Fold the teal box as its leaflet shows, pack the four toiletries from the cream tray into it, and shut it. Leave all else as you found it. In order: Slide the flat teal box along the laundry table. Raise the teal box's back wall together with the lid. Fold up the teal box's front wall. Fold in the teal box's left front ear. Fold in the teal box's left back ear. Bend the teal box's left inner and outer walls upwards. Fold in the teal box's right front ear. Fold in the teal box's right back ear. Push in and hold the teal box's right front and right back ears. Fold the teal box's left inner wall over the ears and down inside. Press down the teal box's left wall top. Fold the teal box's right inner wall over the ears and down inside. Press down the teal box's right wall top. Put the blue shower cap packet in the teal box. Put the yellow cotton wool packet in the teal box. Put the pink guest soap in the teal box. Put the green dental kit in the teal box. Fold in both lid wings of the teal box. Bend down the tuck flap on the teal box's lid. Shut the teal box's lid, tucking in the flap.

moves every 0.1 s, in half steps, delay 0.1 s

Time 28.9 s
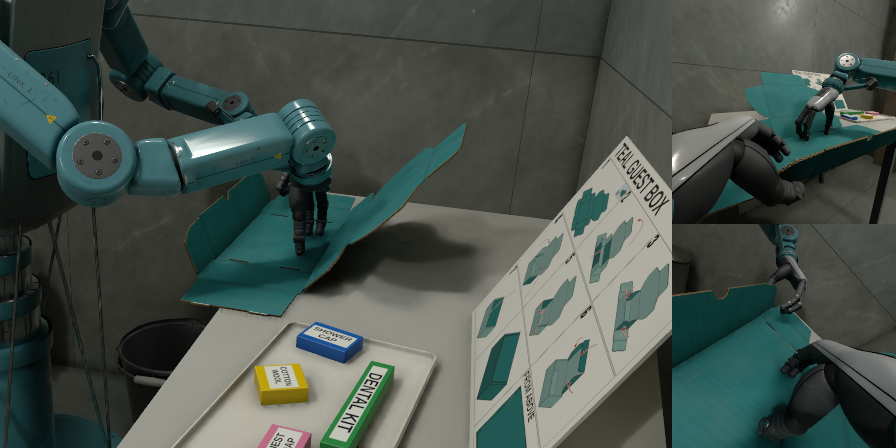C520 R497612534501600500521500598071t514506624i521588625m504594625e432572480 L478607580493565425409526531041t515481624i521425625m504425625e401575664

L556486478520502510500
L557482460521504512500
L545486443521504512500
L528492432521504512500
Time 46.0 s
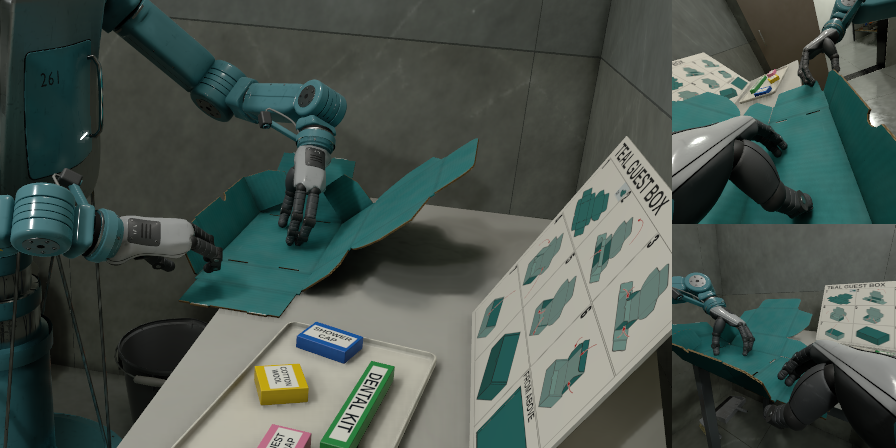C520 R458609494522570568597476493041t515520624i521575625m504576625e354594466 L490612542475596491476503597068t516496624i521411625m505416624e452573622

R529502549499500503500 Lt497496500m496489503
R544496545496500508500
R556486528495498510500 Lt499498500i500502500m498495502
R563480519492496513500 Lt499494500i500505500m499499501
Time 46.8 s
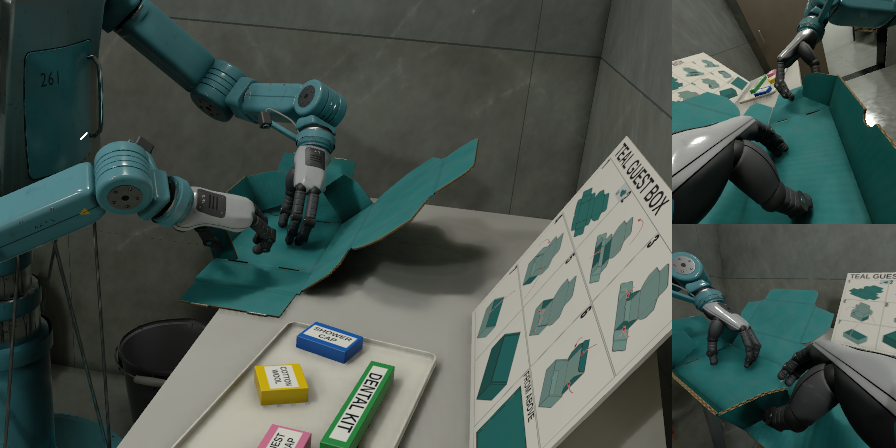C520 R473605506512576563599487498043t514517624i521575625m504576625e380598471 L490612542475596491476503597066t516496624i521416625m505416624e452573622

R517512566482498514500e553490502 Lt499496501i500498500
R499522568483500512500t502502501e535494505
R486528561483500512500e523496505 Lt499497501
R489520537490500508500t502501501e512498504 Lm498497502
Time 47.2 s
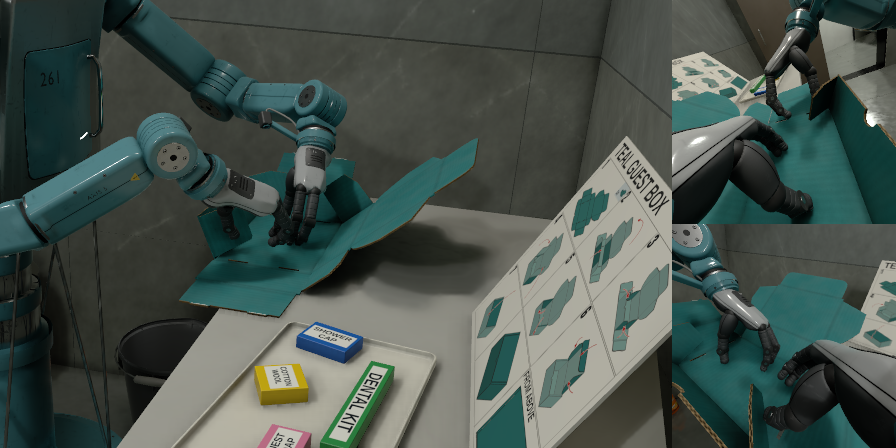C520 R478606520500585552600500500042t514519624i521575625m504576625e392596472 L491612542475596492476502597066t517496624i521414625m506416623e452573622

R499506509t502500500e504498494 Li500499500
R512490471509500495500e495492464
R518478439518500490500t501499500
R510478421522502484500t500498500
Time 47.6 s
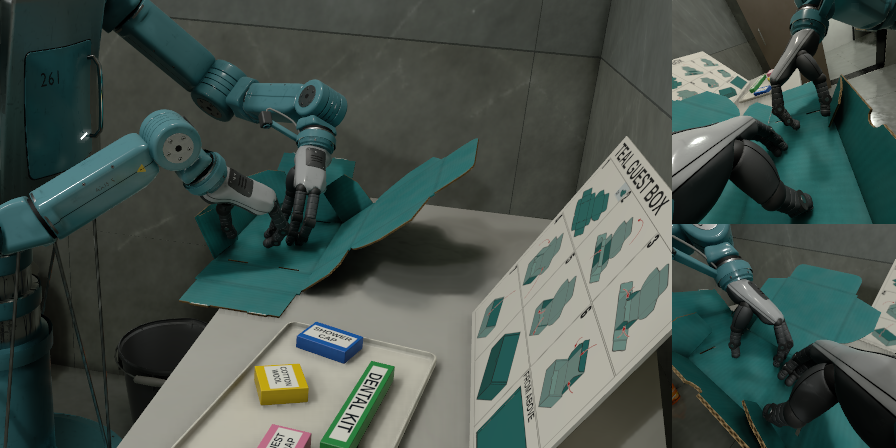C520 R477608523498587550600502500040t516520625i521575625m504576625e393595470 L491612542475596492476502597067t517496625i521413626m506416623e452573622

R497488419522504482500t499498500 Lt498498500
R498498423521508487500
R510508427521512493500
R536514431521518501500t499500500
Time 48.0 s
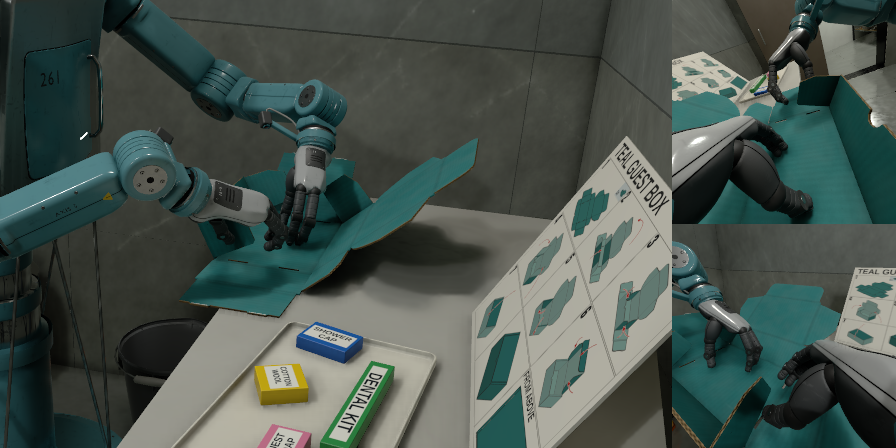C520 R477604507509578562600491497042t516519625i521575625m504576625e383594459 L490612542475596492476502597067t517496624i521413626m506416623e452573622

R559516435524522509500
R574516436525524513500
R580516436525524513500
R583516437525526513500
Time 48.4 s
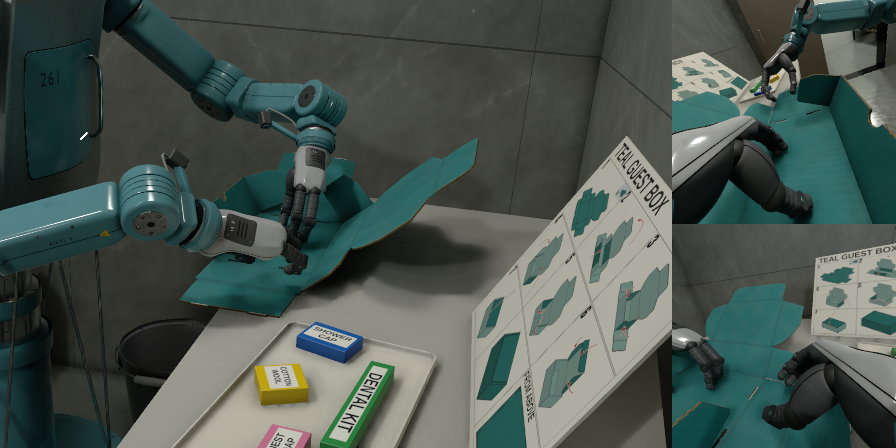C520 R488606493516566573598497481042t515519625i521575625m504576625e386592457 L490612542475596491476502597067t517496624i521413626m506416623e452573622

R576516442523524513500
R549510463515516508500
R519504487505506503500
R504502501
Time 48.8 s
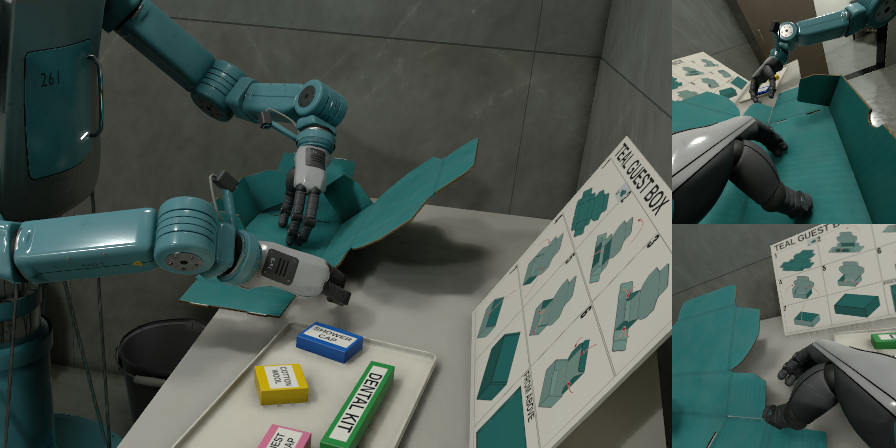C520 R502608482523555580594509467042t515519625i521575625m504576625e397590458 L491612542475596491476502597067t517497624i521413626m506416623e452573622

hold
R504504505
R507508527
R508512550
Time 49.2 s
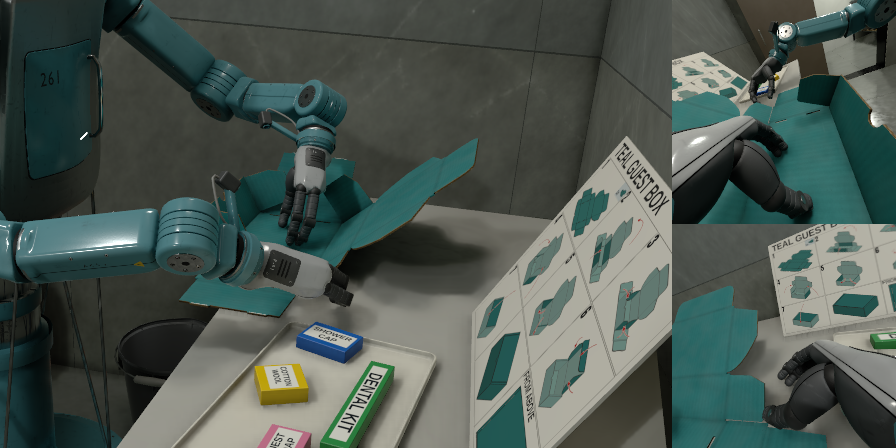C520 R502608482523555580594509466042t515519625i521575625m504576625e397590458 L490612542475596491476502597067t517496624i521413626m506416623e452573622

R500510552497498503500
R490502541494496506500t500501500i500499500m500498500
R481494525489494512500t500505499i500498500m500499500
R475486514487490517500t500502500m500498500
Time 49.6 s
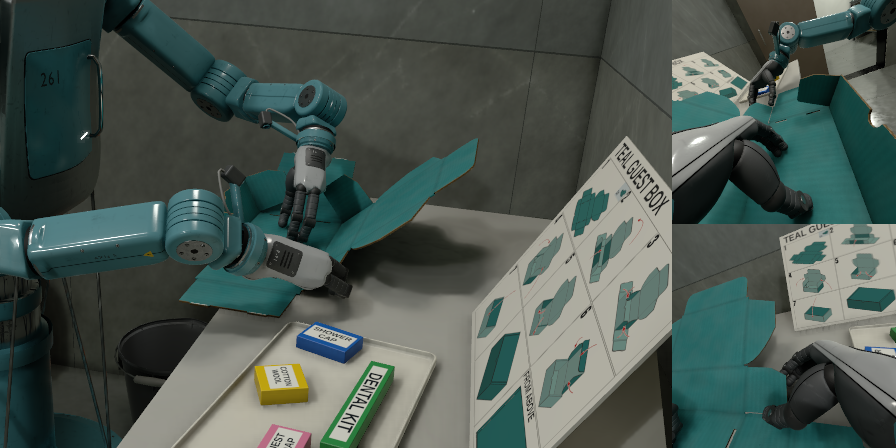C520 R502609492521557579594510468042t515519625i521575625m504575625e397592462 L490612542475596491476502597067t516496624i521413626m506416623e452573622

R475482508482486521500t500503499m500499500
R480480509478484522500t500508498i500495499m500498499
R482482514473484519500t501516496i500489498m500496499
R483482520472484518500t501518495i500487497m500495498
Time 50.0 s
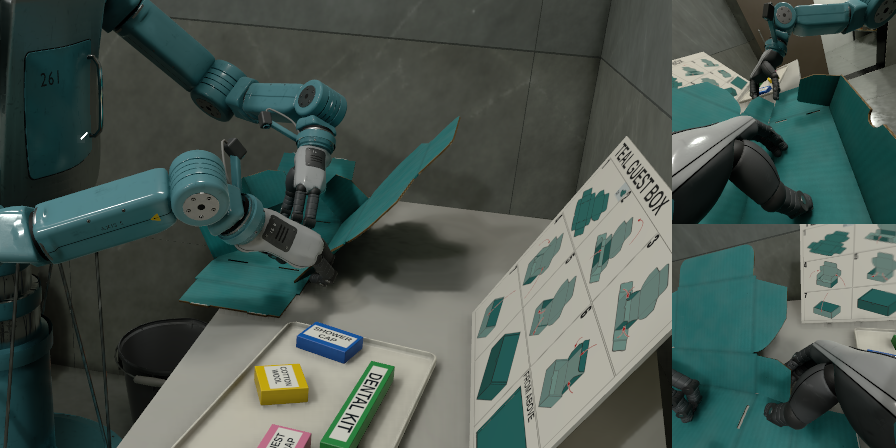C520 R496606494506569572595519474035t515524624i521574625m504573625e400589458 L490612542475596491476502597067t517496624i521413626m506416623e452573622

R485484530473484515500t502522493i500484496m500493498
R486484540472486511500t501511497i500491498m500496499
R492488553475490506500t500503500m500496500
R498492566477492499500t497496502i500498500m500500502
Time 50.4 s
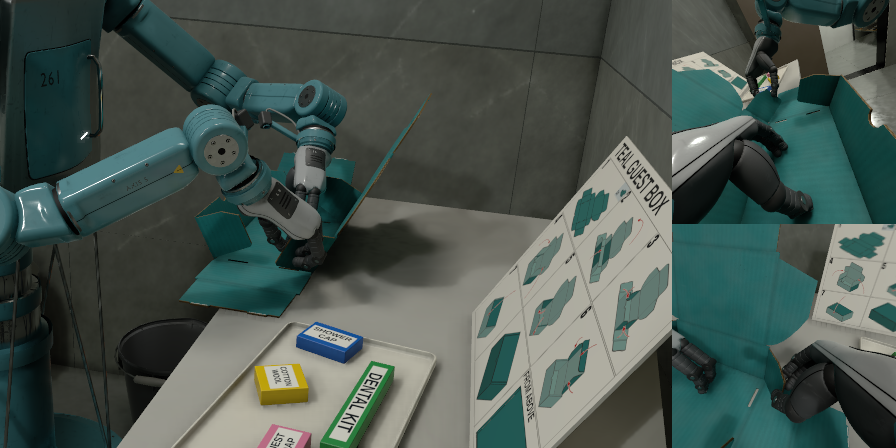C520 R491603499492583556595524478012t518539620i520565624m504566623e407585457 L491612541475596491476502597067t516497624i521413626m506416623e452573622

R506504570480492490500t495495502i501500501m500502502
R513516565483492480500t493497500i502502501m500503501
R519522546485496473500t498491502i501505502m500503501
R521526537488498468500i501505502
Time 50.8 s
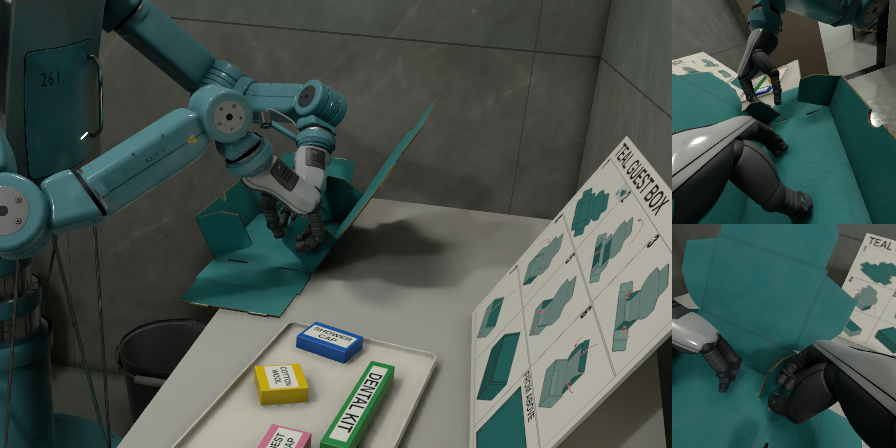C520 R492603511496591541597514479019t516533623i520565624m504567625e412585463 L490612542475596491475502597067t516496624i521413626m506416623e452573622

R521530531487500466500i501504501
R519532525489500468500
R513522515493500479500
R505508503498500494500
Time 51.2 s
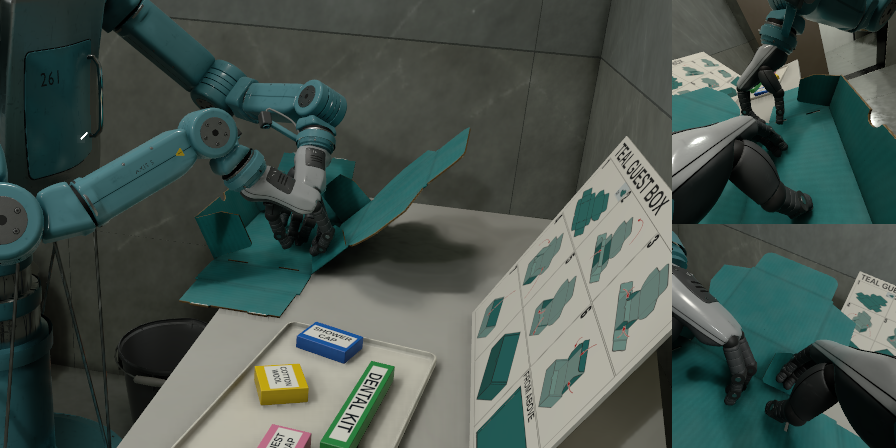C520 R496607516515593533597492479029t515525625i521569626m504569625e407590467 L490612542475596491475502597067t516496624i521413626m505416623e452573622

R501490489504500513500
R495478478511500528500i500500501
R493474471513500534500i500499500
R491476465515500533500
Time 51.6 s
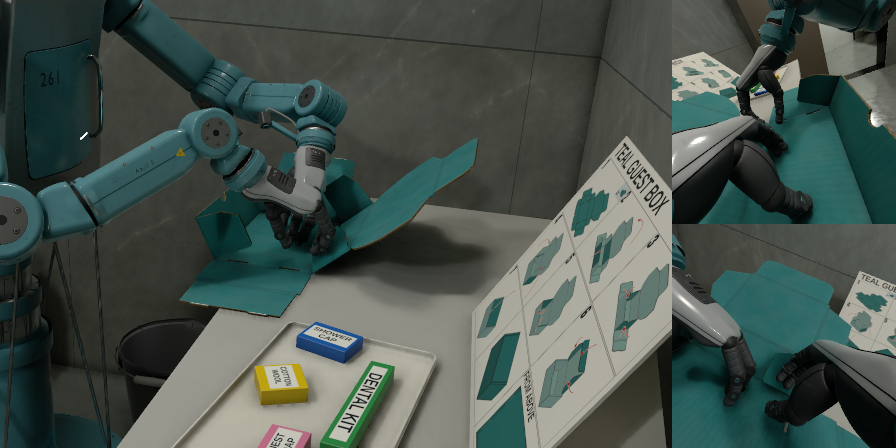C520 R496606516512593535598496479030t515525625i521570626m504569625e408588467 L490612542475596491475502597067t516496624i521413626m505416623e452573622

R496480455516500530500
R498486444519500525500t500499500i500501500
R503498432525502517500
R505508431524504509500
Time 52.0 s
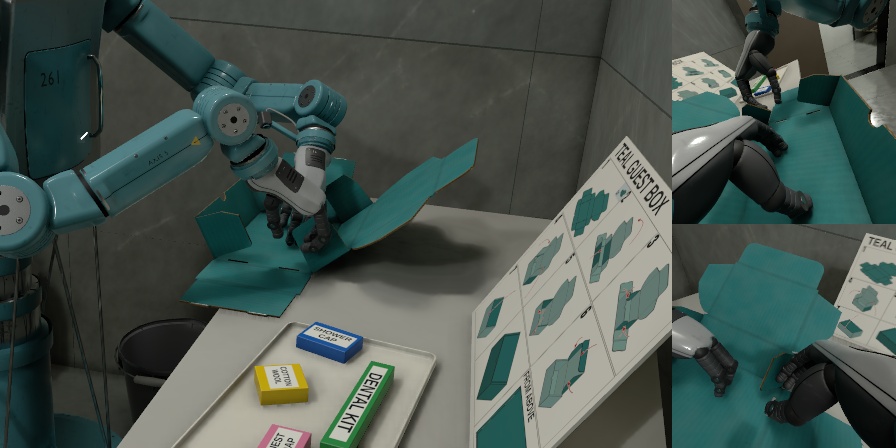C520 R493602508494590544596517480029t515525625i521568625m504569625e412584462 L490612542475596491475502597067t516496624i521413626m505416623e452573622

R506510454516504503500
hold
R504502499
hold
